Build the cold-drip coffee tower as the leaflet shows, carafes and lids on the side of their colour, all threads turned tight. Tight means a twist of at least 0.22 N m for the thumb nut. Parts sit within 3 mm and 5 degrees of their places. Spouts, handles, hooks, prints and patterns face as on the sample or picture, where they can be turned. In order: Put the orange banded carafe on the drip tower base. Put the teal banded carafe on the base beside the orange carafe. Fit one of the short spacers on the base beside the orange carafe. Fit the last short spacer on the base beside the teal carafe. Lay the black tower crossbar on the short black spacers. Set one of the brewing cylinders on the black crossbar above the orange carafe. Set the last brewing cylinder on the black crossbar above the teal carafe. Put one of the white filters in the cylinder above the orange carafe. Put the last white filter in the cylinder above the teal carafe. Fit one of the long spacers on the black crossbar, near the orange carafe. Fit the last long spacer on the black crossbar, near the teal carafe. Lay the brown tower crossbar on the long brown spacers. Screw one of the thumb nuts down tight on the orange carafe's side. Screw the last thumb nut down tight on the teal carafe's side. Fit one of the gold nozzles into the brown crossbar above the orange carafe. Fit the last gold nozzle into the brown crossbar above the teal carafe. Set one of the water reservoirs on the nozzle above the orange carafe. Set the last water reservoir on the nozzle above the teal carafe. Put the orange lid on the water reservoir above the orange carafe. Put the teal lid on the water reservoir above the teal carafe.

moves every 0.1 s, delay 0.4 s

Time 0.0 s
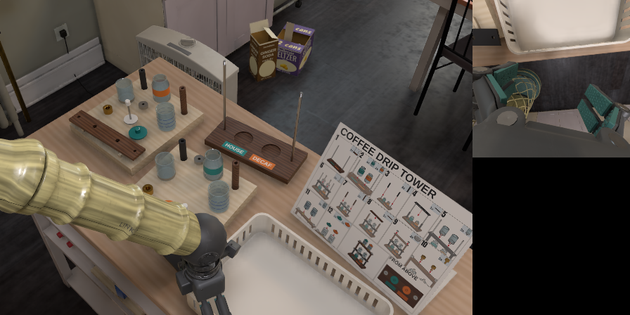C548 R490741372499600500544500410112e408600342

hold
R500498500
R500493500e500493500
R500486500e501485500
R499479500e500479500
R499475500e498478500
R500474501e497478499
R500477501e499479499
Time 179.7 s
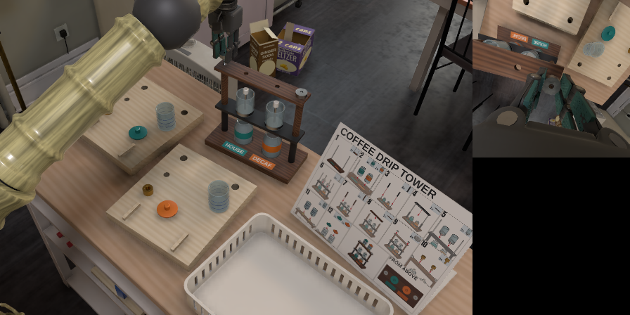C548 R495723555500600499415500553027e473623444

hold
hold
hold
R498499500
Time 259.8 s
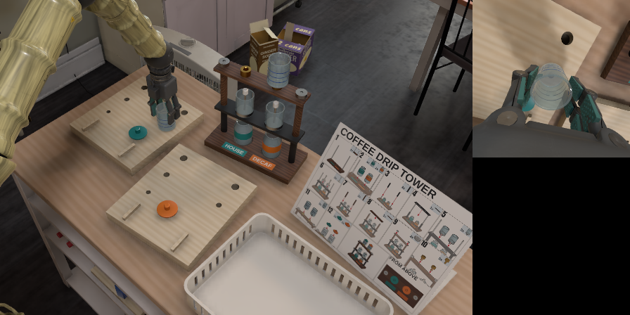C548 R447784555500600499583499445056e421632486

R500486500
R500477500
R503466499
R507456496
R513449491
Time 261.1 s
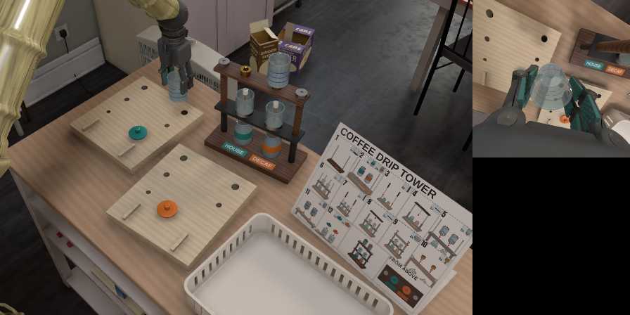C548 R462743546499600500584500446056e426605468

R545457488
R548460497499499499500
R546466506
R541476515
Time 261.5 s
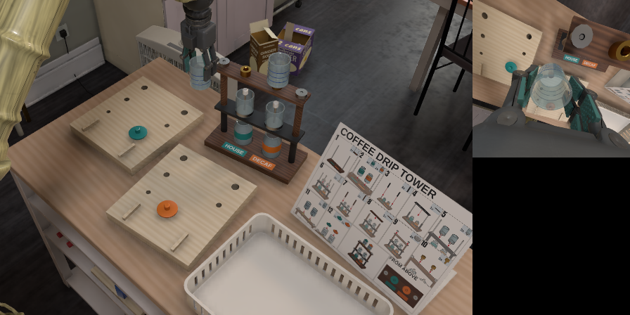C548 R480723538499600500585501447056e434595454

R536487520
R526500517
R514511510
R505513504
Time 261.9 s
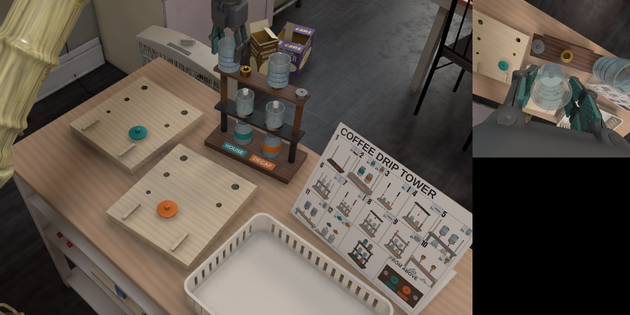C548 R501706538499600499586500448056e442594447

R500508501
R498504500
R498502500
R499501500
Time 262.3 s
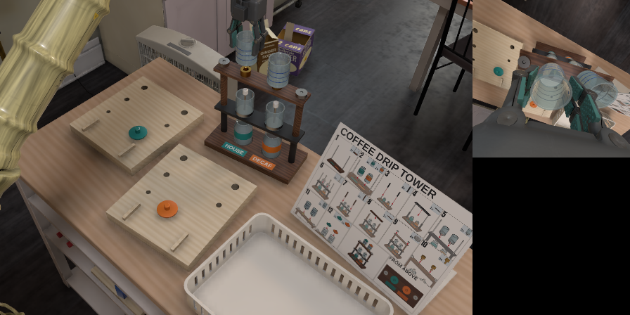C548 R511707544500600499586500448056e448603452

hold
hold
hold
hold
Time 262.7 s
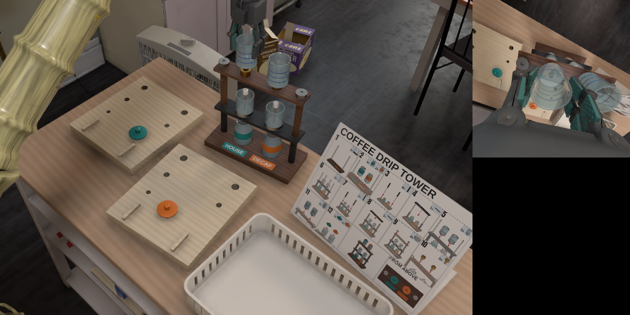C548 R510709544500600499585500448056e449604453

hold
R499499500
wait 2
R499501500500499500500
R499503500
R499505500
R499505500
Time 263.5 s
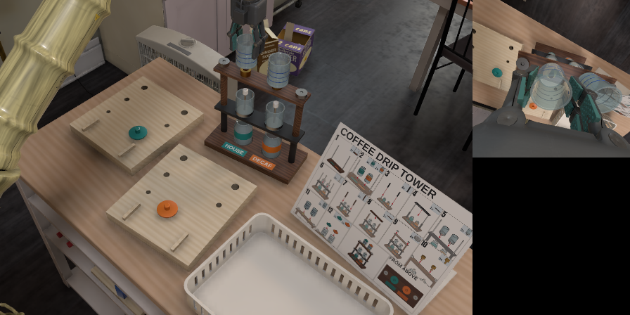C548 R510709544500600499585500448056e449604453

R499505500
R499505500
R499506500
R499507500
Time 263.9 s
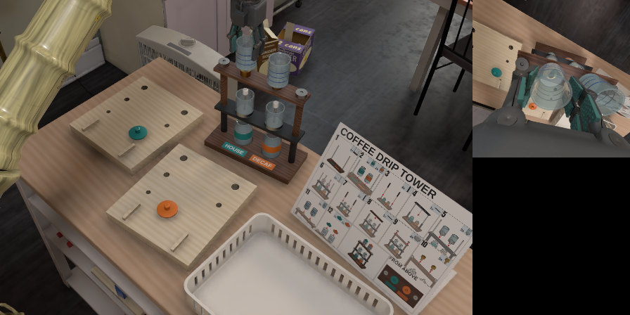C548 R510711544500600499586500449056e449605453

R499510500
R500512500
R500515500
R500515500
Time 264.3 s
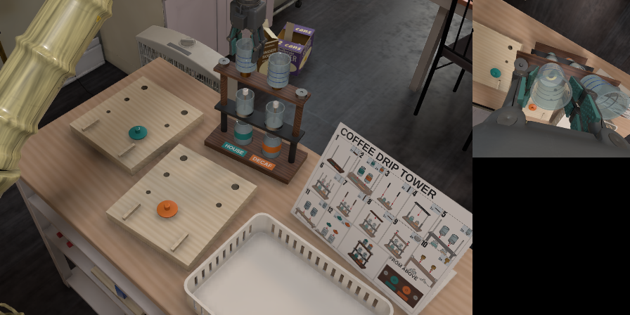C548 R510713544500600499586500449056e449605454

R500516500
hold
hold
R500518500
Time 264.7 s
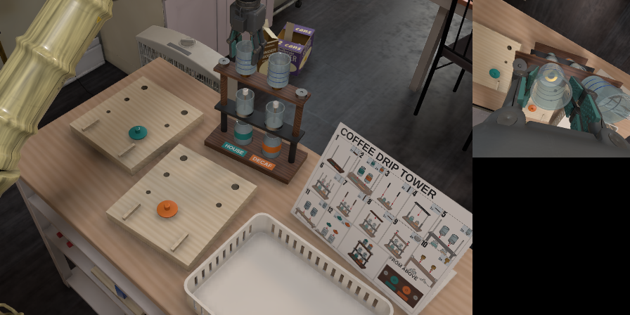C548 R510715544500600500586499449056e450606454

R500520500
hold
hold
R500513500
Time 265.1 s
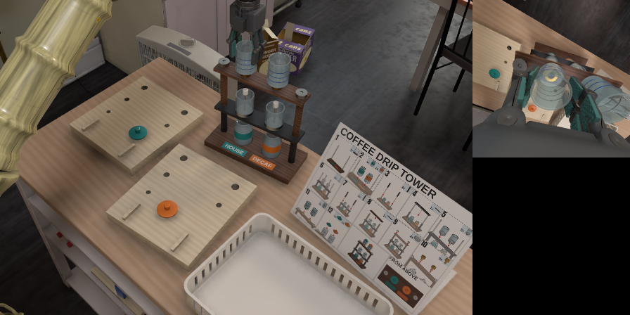C548 R510715544500600500586499449056e450607454

R500507500500500501517
R500504500
R500500500
R499494500
hold
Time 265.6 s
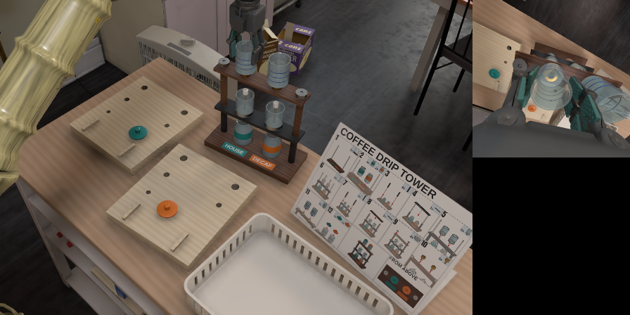C548 R510715544501600500586499449056e449606454

R498496500
R500494501
R500486500
R499476498
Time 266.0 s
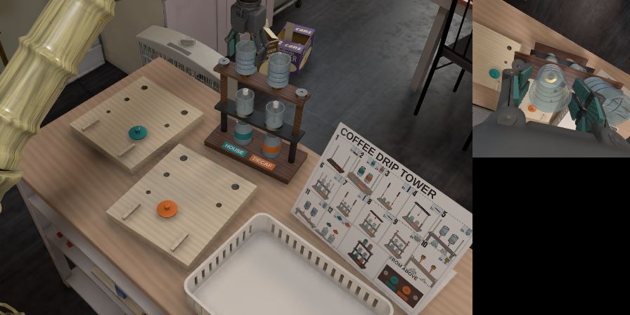C548 R510715544500600500586500449074e450606454

R494469492
R488470485500500500461
R480486472
R474504461
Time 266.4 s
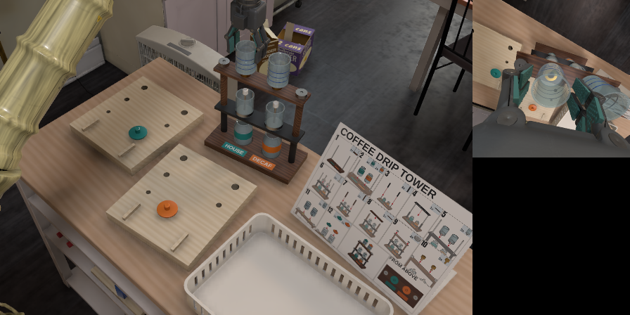C548 R510712544500600500586500449073e449605453

R470519456499501500500
R468527455
R468534457500501500500
R469538460
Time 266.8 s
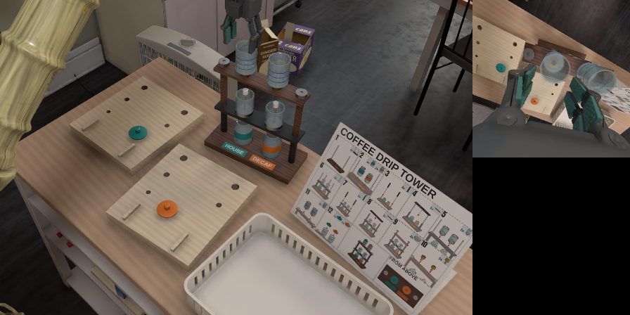C548 R506702537500600500586500449053e445595446

R470542461499501501500
R472543463
R472546463499501500500
R472545464500501500500
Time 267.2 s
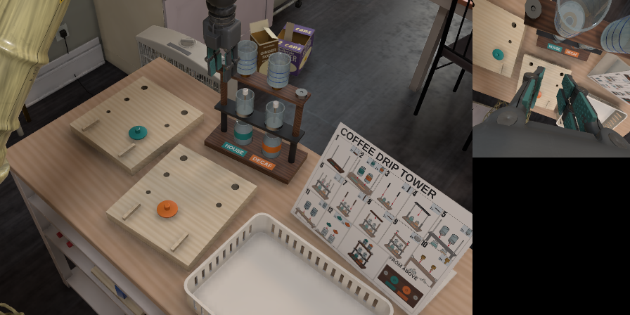C548 R493713518500600500585500448034e440584436

R471545464
R472545465500501500500
R473546466
R474547467499501501500
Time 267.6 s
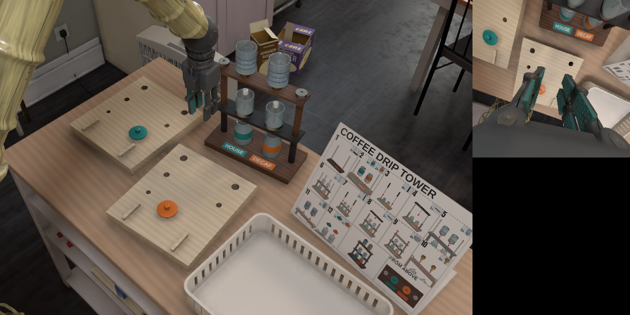C548 R481732501500600500585500447034e438583435

R475547468
R477547470500501500500
R480545475
R485539482
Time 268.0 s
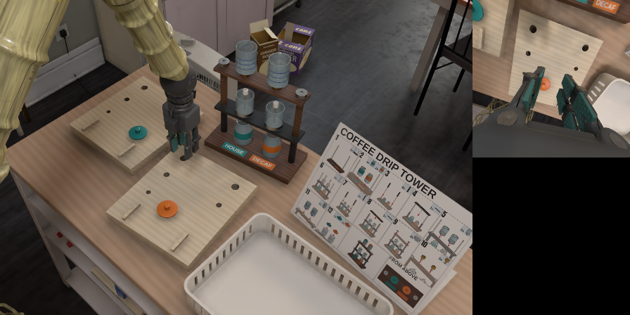C548 R469752485500600500584500446034e440587440

R490531488
R495522493
R498512497
R499506499
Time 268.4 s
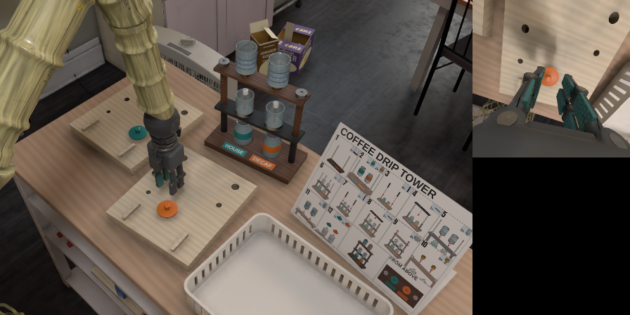C548 R459773472500600499583500444034e444598451

hold
hold
hold
hold
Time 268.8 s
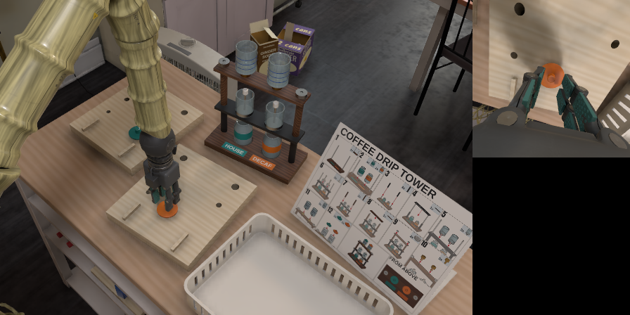C548 R457784469500600499583500444034e447607456

hold
hold
R500500500
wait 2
R500504500
R500509500
R500514500
R500516501
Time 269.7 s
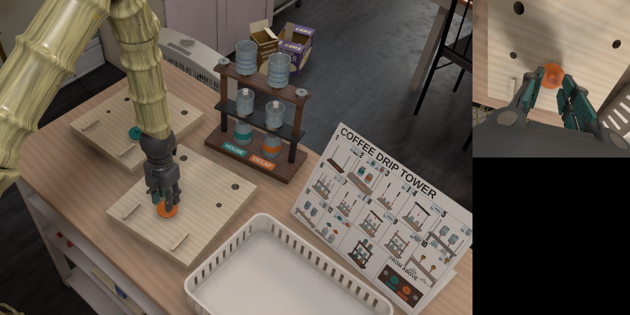C548 R457784469500600499583500444034e448607457

R499513501
R499507500500500500472
hold
hold
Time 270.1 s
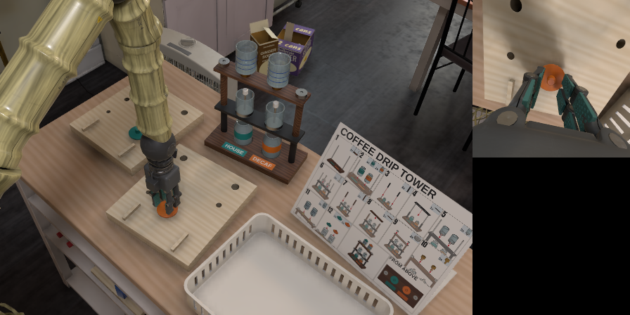C548 R457788469500600499583500444034e449611459

R500499500
hold
hold
hold
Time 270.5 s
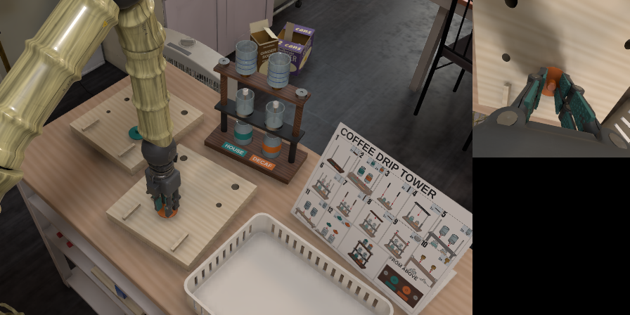C548 R457791469500600499583500444014e450614460

R499497500
R500494500
R502484502
R506474504
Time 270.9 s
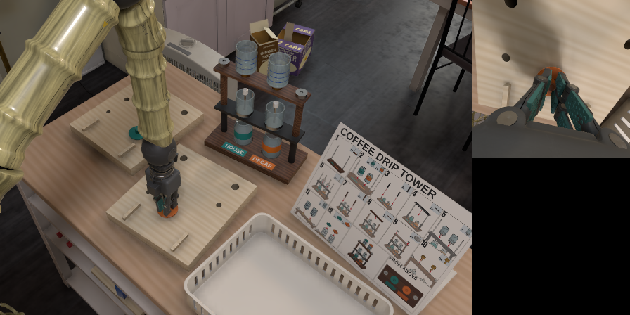C548 R457791469500600499583500444011e450614460

R514463509
R522455514
R528451519500499500500
R532451522
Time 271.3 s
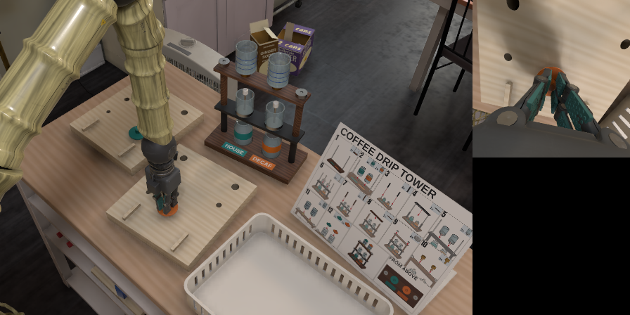C548 R457788469500600499583500444011e449611459

R535452523
R535453524e500481473
R534453524500499500500
R535453523
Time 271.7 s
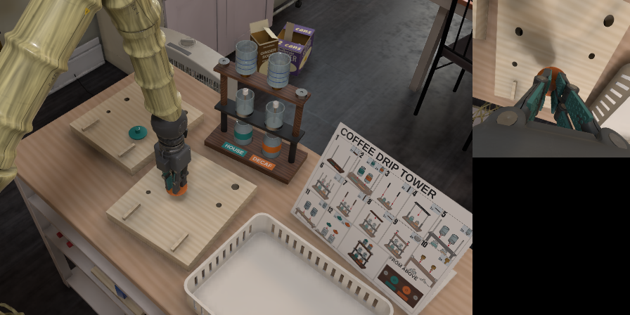C548 R466770475500600500583500445011e447597447

R535454523
R535454524500499499500
R535453525
R534454524500499500500
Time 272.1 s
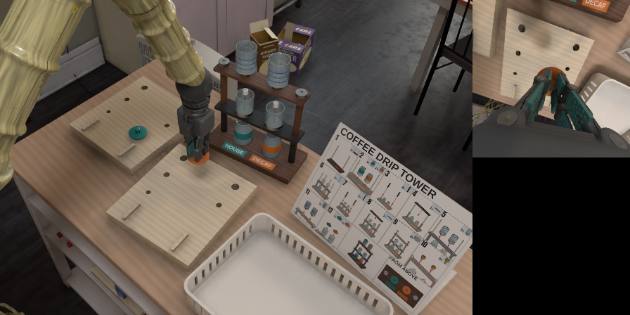C548 R481748486499600500584500446011e447588434

R535454526500499500500
R536457527
R537458530
R536461532500499499500
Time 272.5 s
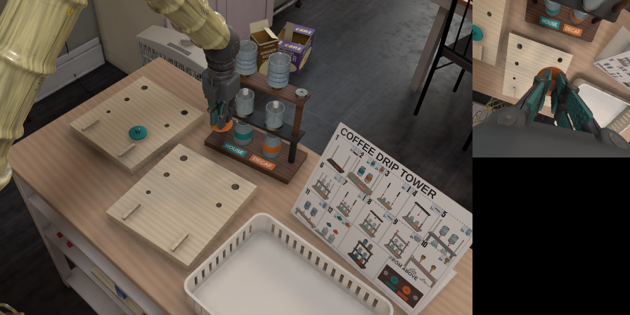C548 R496728496500600500585500447011e447584428

R536466535
R535472538
R531483538
R526494533
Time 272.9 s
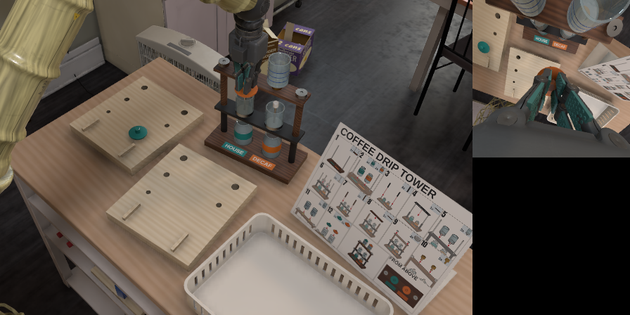C548 R512708508499600499585500447011e450586428

R518504523
R510512513
R503513506
R500509502
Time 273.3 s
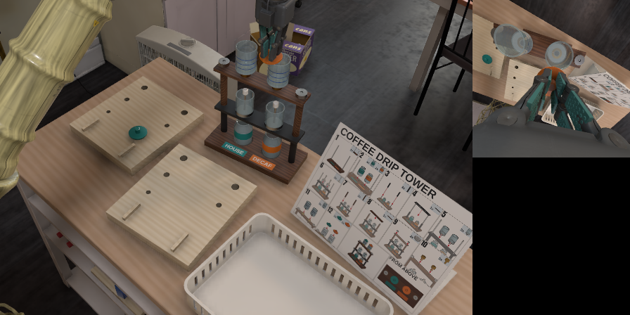C548 R527695524499600499586500448011e455596437

R498505500
hold
R499500500
hold
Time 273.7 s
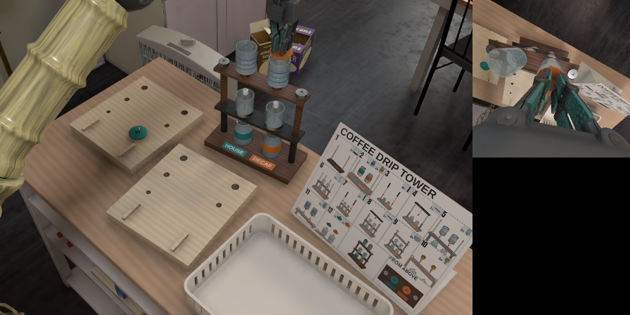C548 R533699531500600499586500448011e459604443

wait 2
R499500500
R499502500
R499504500
R499505500
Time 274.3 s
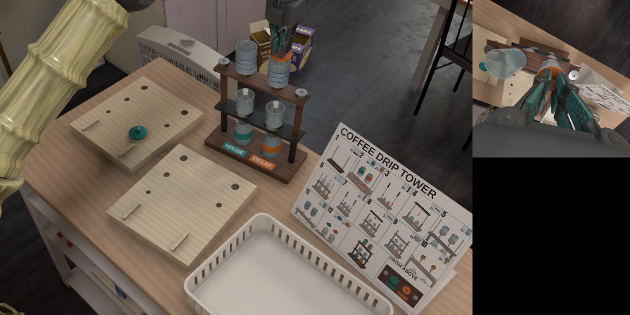C548 R532700531500600499586500448011e459605444

R499505500
R499505500
R499504500
R499504499
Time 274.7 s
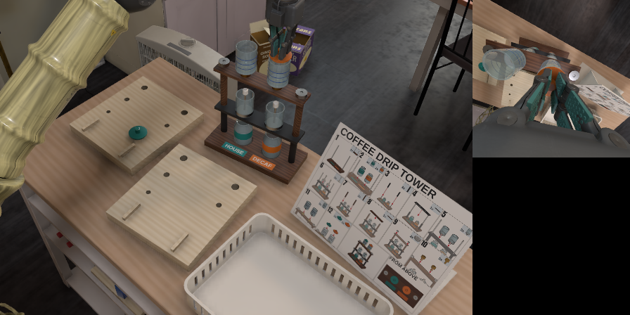C548 R532702531500600499586500448011e459605444

R499503499
hold
R499501500
hold
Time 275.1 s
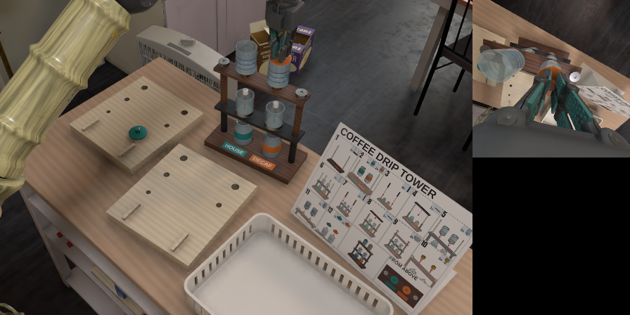C548 R532704531500600499586500448011e459606444

hold
R499501500500499500516
R499500500
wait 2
R500498500
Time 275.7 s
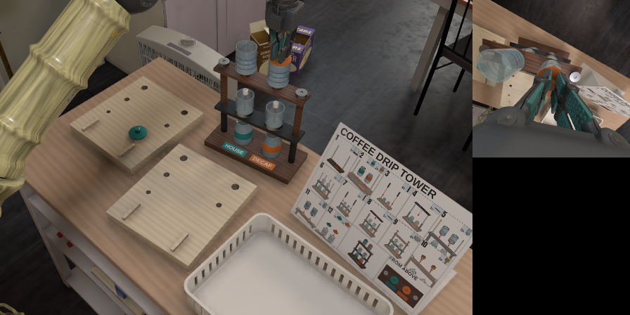C548 R532704531500600499586500448011e459606444

R500494500
R499485500
R495478498
R484480491
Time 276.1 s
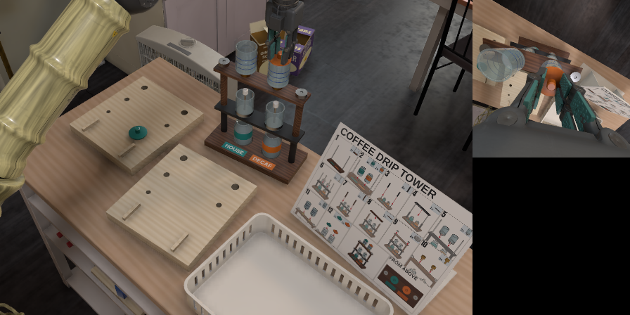C548 R532704531500600499586500449027e460606444

R471487483500501500507
R460502480
R453516481
R450529489
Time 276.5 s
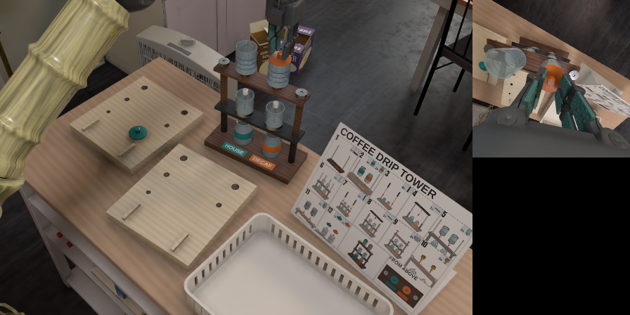C548 R532699530500600499586500449027e458604443

R448535498
R448538506
R449538509500501501500
R450538511
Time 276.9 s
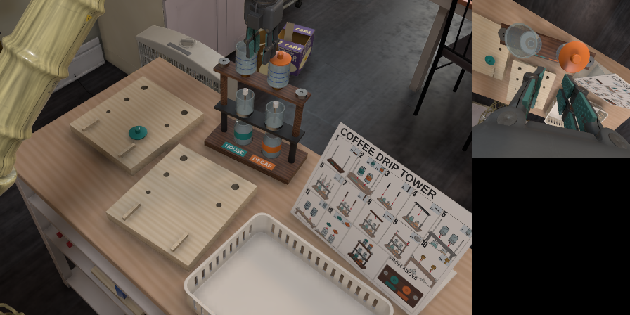C548 R516700522500600500586500448034e450591436

R451538513500501500500
R452539515
R452540516
R453539515500501500500
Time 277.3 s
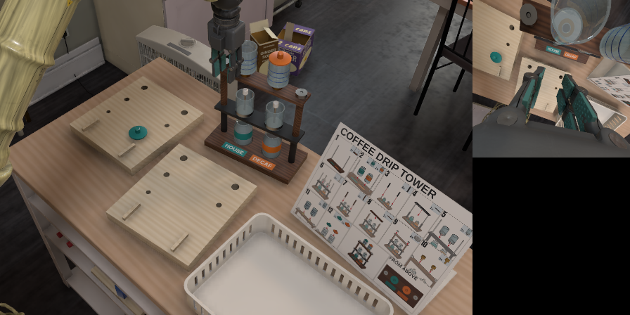C548 R494716523500600500585500448034e441589441

R453539515
R453539515
R453538515501501501500
R453539515
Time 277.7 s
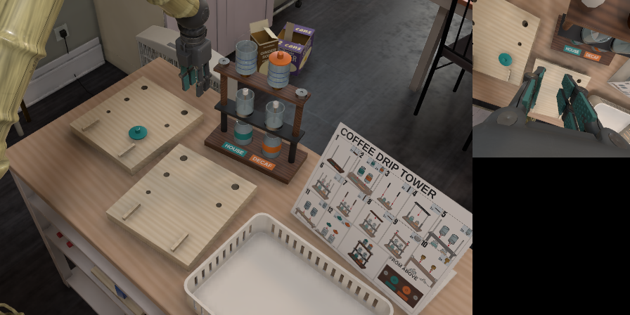C548 R473734529500600499585499447034e432593453

R454540515
R456542514500500500500
R460542513
R467540511
